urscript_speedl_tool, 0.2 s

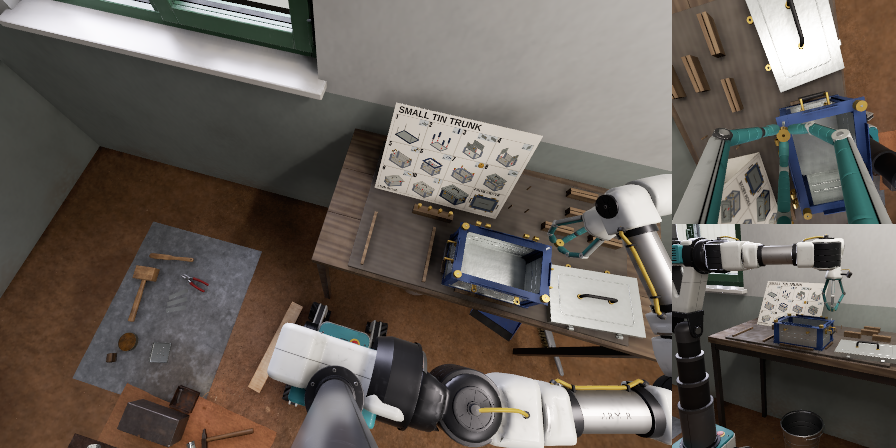R 610 869 279, 0 100 0, -87 0 -49, 15, tips 0 -14 199, 12 6 199, -13 8 199. Base. Camera 1054, -1 93 36, 100 1 0

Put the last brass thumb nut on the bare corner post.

speedl(in_tool([-0.002, -0.004, 0.070, 0.00, 0.00, 0.00]), a=5)
rq_move(255)
set_thumb([0.000, 0.000, 0.000])
set_index([0.000, 0.000, 0.000])
set_middle([0.000, 0.000, 0.000])
set_base([0.000, 0.000, 0.00])
